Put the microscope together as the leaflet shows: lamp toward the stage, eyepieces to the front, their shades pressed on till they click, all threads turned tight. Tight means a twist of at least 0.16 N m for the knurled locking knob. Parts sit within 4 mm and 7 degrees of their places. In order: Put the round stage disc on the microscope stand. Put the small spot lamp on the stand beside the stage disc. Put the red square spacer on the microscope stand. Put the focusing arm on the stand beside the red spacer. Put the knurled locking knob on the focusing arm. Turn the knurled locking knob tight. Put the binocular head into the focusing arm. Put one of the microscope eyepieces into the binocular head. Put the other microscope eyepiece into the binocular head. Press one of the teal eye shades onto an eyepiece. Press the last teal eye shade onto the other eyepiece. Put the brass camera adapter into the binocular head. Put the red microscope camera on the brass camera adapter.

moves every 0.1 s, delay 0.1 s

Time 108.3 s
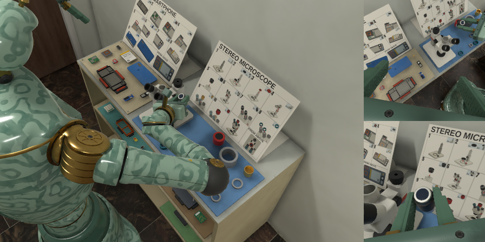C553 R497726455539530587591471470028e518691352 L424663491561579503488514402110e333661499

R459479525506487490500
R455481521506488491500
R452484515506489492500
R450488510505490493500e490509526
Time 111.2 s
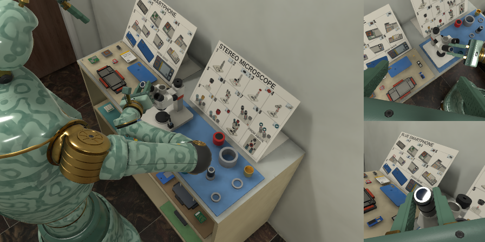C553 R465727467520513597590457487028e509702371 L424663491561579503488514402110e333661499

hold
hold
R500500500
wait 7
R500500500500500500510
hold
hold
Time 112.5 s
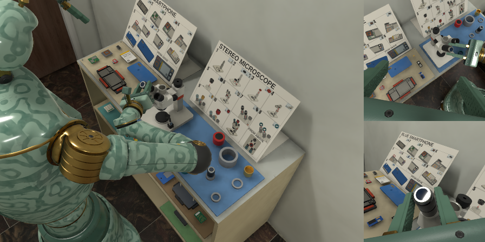C553 R465727468520513597590457488038e509702371 L424663491561579503488514402110e333661499

hold
R499497497
R495492490
R495486482
R507481476499502502500
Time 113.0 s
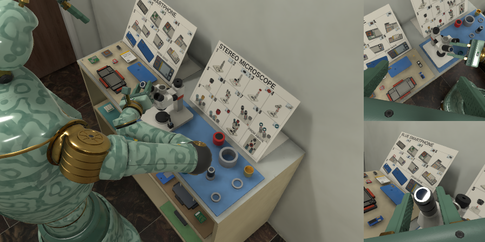C553 R463725465520513597590457488038e509702368 L424663491561579503488514402110e333661499

R522481473498505503500
R537489474496508505500
R548499476495510507503
R551506475494512508500e512480463
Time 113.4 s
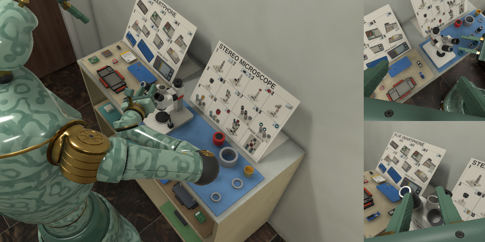C553 R474719454526519595591462482038e515696354 L424663491561579503488514402110e333661499

R549510472494513509500e509481464
R544514468494513510500e505484463
R541517465494514510500e502486463
R539518462495514511500e498487465
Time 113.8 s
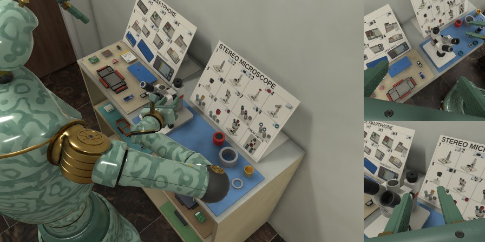C553 R494724441539532586591473468041e518688338 L424663491561579503488514402110e333661499

R535520461496514511503e498487465
R531521459496514511500
R528523457496514512500
R526525456497514511500
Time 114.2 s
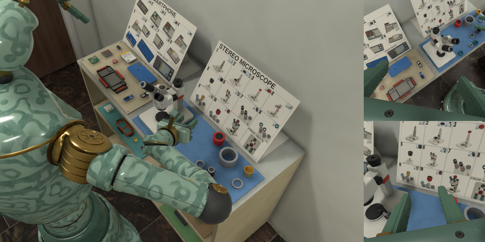C553 R509733424549544575586486451044e516682323 L424663491561579503488514402110e333661499

R523527456498513510500
R519530456499511510500
R517533459499510509500
R514536465499507506500
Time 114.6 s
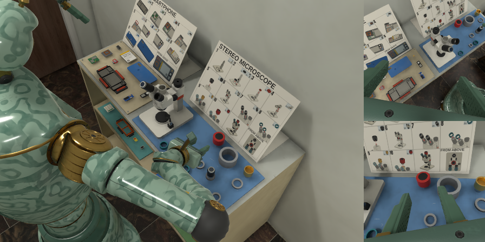C553 R518746405554554565577498437044e512678313 L424663491561579503488514402110e333661499

R511537474499504504500
R509532487
R507524497500501500500
R504513500
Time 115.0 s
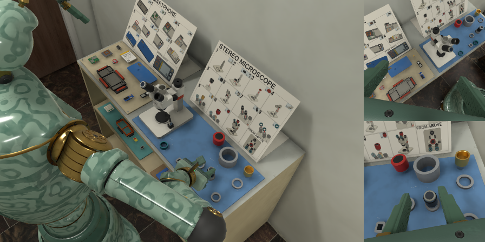C553 R523760397555557561574502433044e512681313 L424663491561579503488514402110e333661499

hold
hold
hold
R503508504
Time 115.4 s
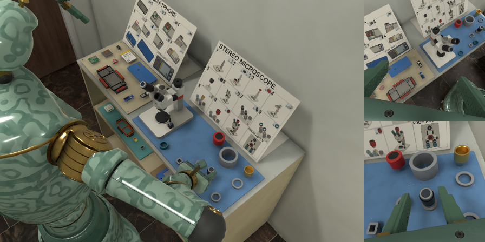C553 R524763397555557561573501432044e512682314 L424663491561579503488514402110e333661499

R506517507
R507520508e503512515
R506518507
R505515506
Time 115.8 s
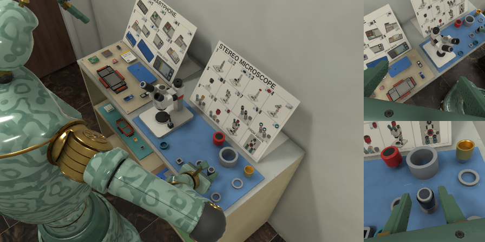C553 R527770400555557561573501432044e513687319 L424663491561579503488514402110e333661499

R503512504
R502506502
hold
hold
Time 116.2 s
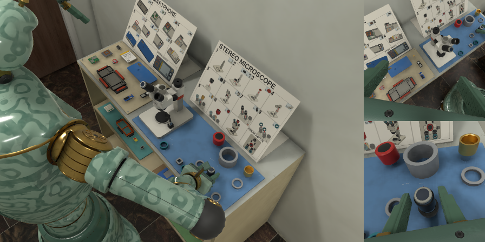C553 R528774401555557561573501432044e513689321 L424663491561579503488514402110e333661499

R499499500499500500460
R499499500500500500460
R500499500500500500468
hold
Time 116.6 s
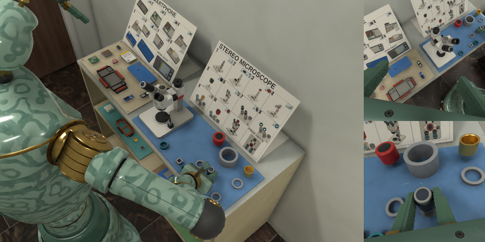C553 R528774401555557561573501432028e513689321 L424663491561579503488514402110e333661499

hold
R500493499
R500485499
R500479500
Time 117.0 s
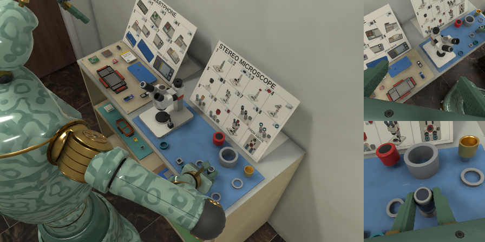C553 R528771401555557561573501432028e513687320 L424663491561579503488514402110e333661499

R499479501
R500486500
hold
R500499500
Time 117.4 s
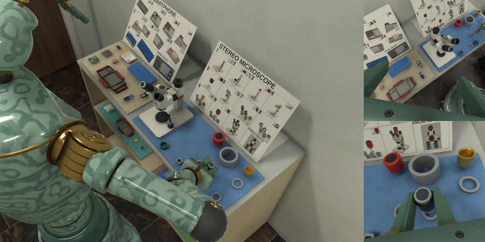C553 R528765401555557561573501432028e513684317 L424663491561579503488514402110e333661499

hold
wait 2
R499489503
R497479509500499499500
R493471518500497496500
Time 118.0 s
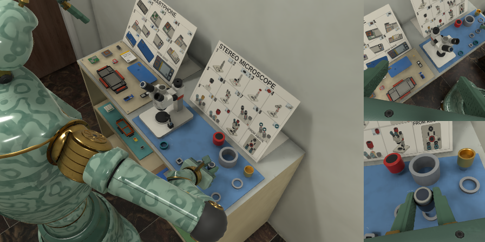C553 R527762402555557561574501432028e513682317 L424663491561579503488514402110e333661499

R488467525501494493500
R482465531502492491500
R478465533503491490500
R475466534504490488500e505507518
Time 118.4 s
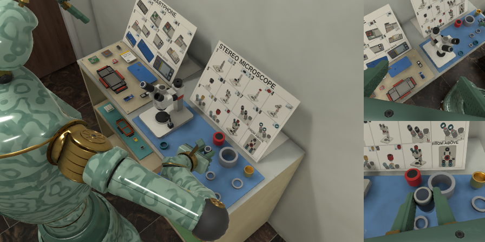C553 R521748413555550567579494440028e515683320 L424663491561579503488514402110e333661499

R472468534505489488500e505508521
R470470533505489488500
R468472531505488488500
R466473530506488488500
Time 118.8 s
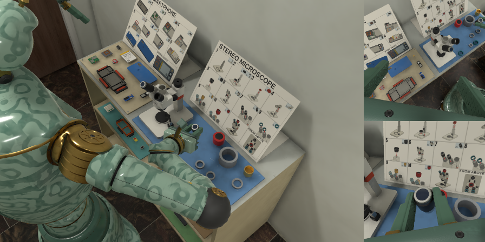C553 R509735427551536578586482452028e516687329 L424663491561579503488514402110e333661499

R464474529507489488500
R461475528507489489500
R459477527507489490500e498514531
R457479526507490491500e496515535
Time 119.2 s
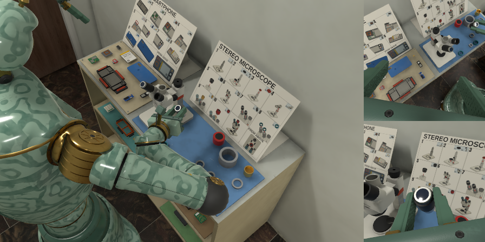C553 R494724440543520588589470464028e516694341 L424663491561579503488514402110e333661499

R456482524506492492500e494517536
R457489519504494494500e489520535
R462496515503496497500e487520531
R475504512
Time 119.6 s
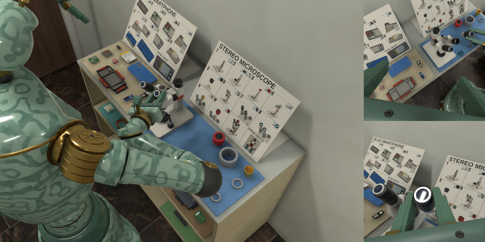C553 R475718449535510593588463471028e512702356 L424663491561579503488514402110e333661499

R488510508
R496508504
hold
hold
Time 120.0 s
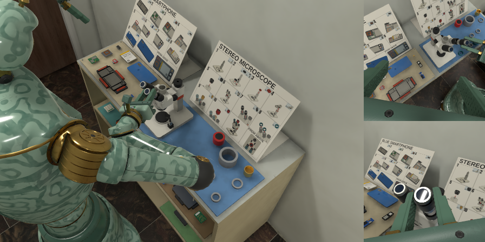C553 R471721453534509594589464471028e510705360 L424663491561579503488514402110e333661499

hold
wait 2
R502501500
R503502501
R503503501
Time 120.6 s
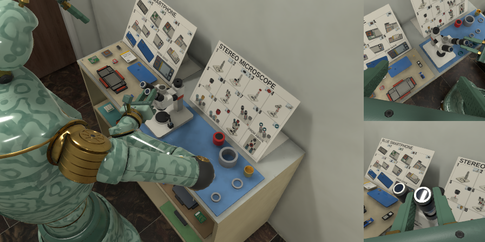C553 R471721453534509594589464471028e510704359 L424663491561579503488514402110e333661499

R503504501
R503505502
R502504502
R502504502
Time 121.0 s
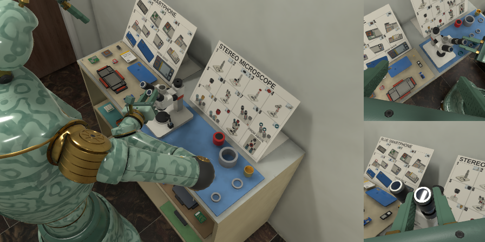C553 R473723454534509594589464471028e510704359 L424663491561579503488514402110e333661499

R503504502
R503504502
R502504501
R502504501
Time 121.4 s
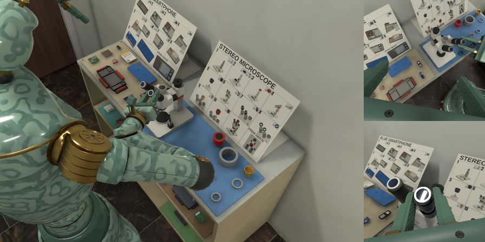C553 R474725455534509594589464471028e510704359 L424663491561579503488514402110e333661499

R502504502
R502504502
R502503502
R501502501
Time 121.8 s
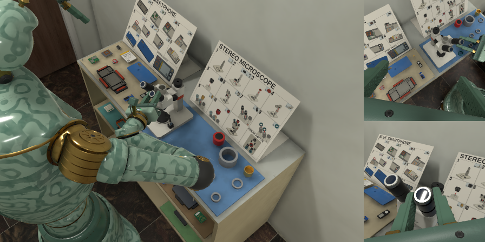C553 R475727456534509594589464471028e510705359 L424663491561579503488514402110e333661499

hold
hold
R501501500500500500510
hold
R500500500
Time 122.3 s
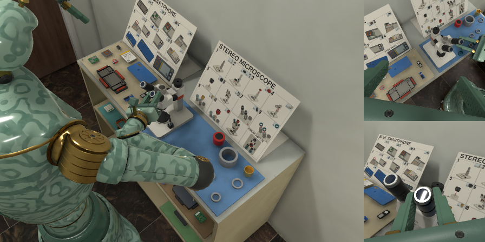C553 R475727456534509594589464471038e510705359 L424663491561579503488514402110e333661499

hold
R499498498
R495493491
R490490482
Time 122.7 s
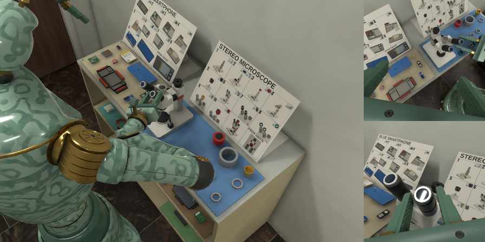C553 R475727455534509594589464471038e510705359 L424663491561579503488514402110e333661499

R491499471497500504500
R495513465493500508504
R502526468491500511500e505494475
R507535474489500513506
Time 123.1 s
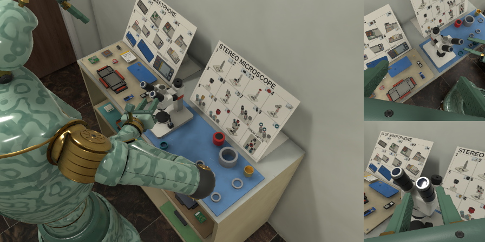C553 R472729443533518593591469474042e511704349 L424663491561579503488514402110e333661499

R509538479488500514500
R509538480488501515503
R509538481488501515500
R509540482488500514500
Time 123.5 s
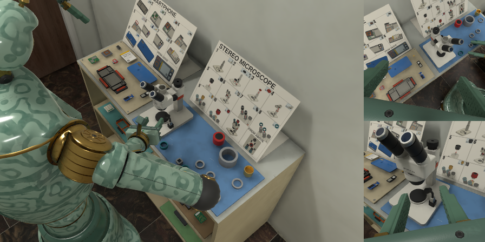C553 R475745434527539588596485477048e513700341 L424663491561579503488514402110e333661499

R509542485489500513500
R509543489491500512500e502495498
R507536496494500508500
R505527501497500503503
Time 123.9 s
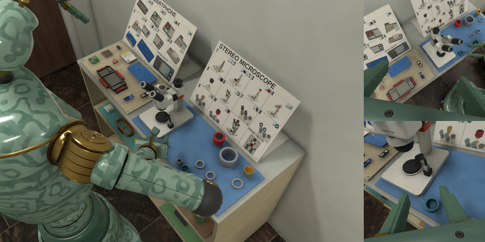C553 R479763429518555581598500478048e514699339 L424663491561579503488514402110e333661499

R502514502
R501504501
hold
hold
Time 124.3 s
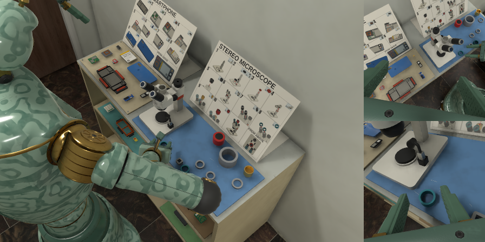C553 R480769429517557580598501478051e513700340 L424663491561579503488514402110e333661499

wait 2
R500509504
R501518509
R502520511
R502518509
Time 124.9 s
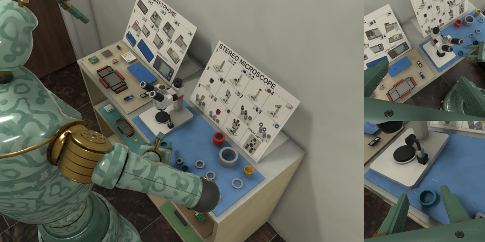C553 R481774432517557580598501478051e511703344 L424663491561579503488514402110e333661499

R501515507
R501511505
R501506503
hold
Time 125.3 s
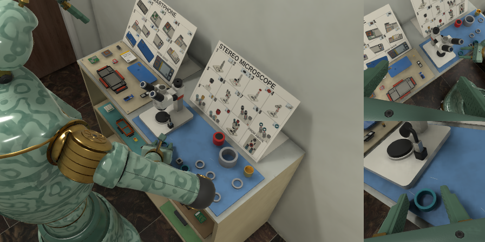C553 R481780435518557580598501478051e510706346 L424663491561579503488514402110e333661499

hold
R500499499500500500460
R500499499500500500460
R500500500500500500460
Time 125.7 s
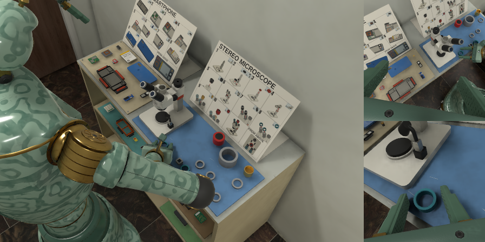C553 R482780435518557580598501478032e510706346 L424663491561579503488514402110e333661499

R500500500500500500490
R499499500500500500490
R500493500500500500490
R500487500
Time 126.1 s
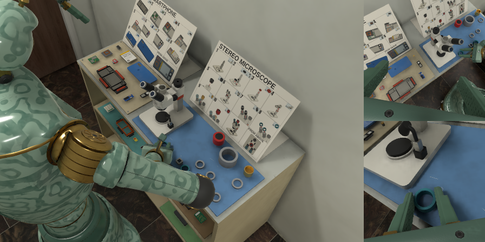C553 R481779435517557580598501478032e510706346 L424663491561579503488514402110e333661499

R500483499
R499482500
R500488500
hold
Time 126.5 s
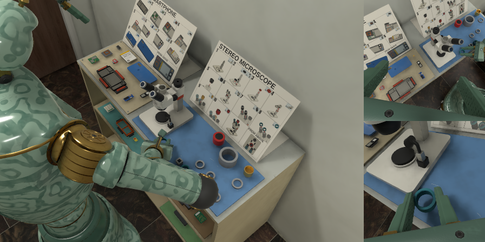C553 R481772435517557580598501478032e512703345 L424663491561579503488514402110e333661499

hold
hold
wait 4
R498490498501499498500
R495478498503499495500e504493498
